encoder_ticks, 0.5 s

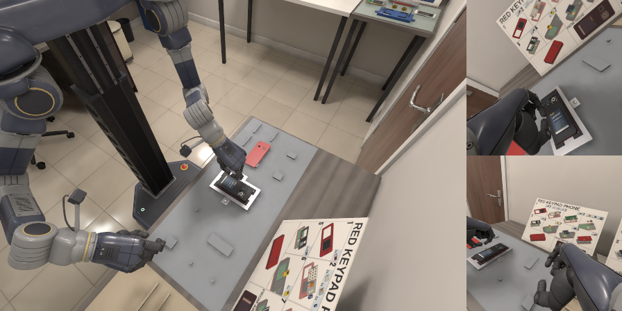R joints -77 -44 94 107 87 -64 -14, 420 -267 137, 6 53 -85, 95 22 21, 16, tips 17 25 106, 17 69 108, 6 43 74, -10 40 66, -21 39 60. L joints -5 13 -34 106 -17 -87 37, 443 29 61, 1 0 -100, -100 -2 -1, 0, tips 17 -36 107, 19 -55 108, 7 -45 64, -10 -43 56, -22 -42 51. Torso joints 614. Base. Camera 685 -276 736, -34 45 -82, 81 58 -2
1175,1551,3112,3263,3034,1315,1889,16,17,25,106,17,69,108,6,43,74,-10,40,66,-21,39,60,1993,2195,1663,3252,1857,1059,2473,0,17,-36,107,19,-55,108,7,-45,64,-10,-43,56,-22,-42,51,614,0,0,2048

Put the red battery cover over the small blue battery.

1175,1551,3112,3263,3034,1315,1889,16,17,25,106,17,69,108,7,43,73,-10,40,66,-21,39,59,2100,2105,1727,3341,1878,1122,2303,39,14,-10,112,15,-84,114,6,-44,73,-10,-41,65,-21,-40,59,614,0,0,2048
